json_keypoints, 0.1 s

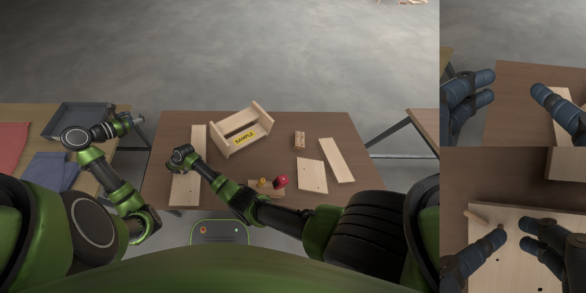R 423 219 54, 6 -4 -100, 20 -98 5, 12, tips 0 -15 146, 12 14 147, -12 14 147. L 551 369 379, 86 0 -51, 0 -100 0, 35, tips 0 27 146, 12 -26 147, -12 -26 147. Base. Head 0 60. Camera 96 0 909, 50 0 -87, 0 -100 0
{"right": {"points": [415.2, 223.7, 173.7, 419.5, 234.2, 53.2, 425.9, 203.2, 54.9], "thumb": [0.0, -14.6, 145.9], "index": [11.5, 14.4, 146.8], "middle": [-11.5, 13.8, 146.7]}, "left": {"points": [447.8, 369.4, 440.8, 550.7, 341.2, 379.2, 550.9, 396.7, 379.1], "thumb": [0.0, 26.7, 145.6], "index": [11.5, -25.8, 146.8], "middle": [-11.5, -25.9, 147.1]}, "base": [0.0, 0.0, 0.000], "head": [0.000, 1.051]}

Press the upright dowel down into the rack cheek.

{"right": {"points": [415.7, 224.3, 188.1, 418.8, 240.1, 66.9, 428.0, 195.1, 70.1], "thumb": [0.0, -28.6, 150.3], "index": [11.5, 14.5, 146.8], "middle": [-11.5, 14.2, 146.8]}, "left": {"points": [450.3, 370.5, 439.7, 553.1, 342.3, 378.0, 553.3, 397.8, 378.0], "thumb": [0.0, 27.0, 145.7], "index": [11.5, -25.7, 147.1], "middle": [-11.5, -25.8, 147.1]}, "base": [0.0, 0.2, 0.001], "head": [-0.002, 1.051]}
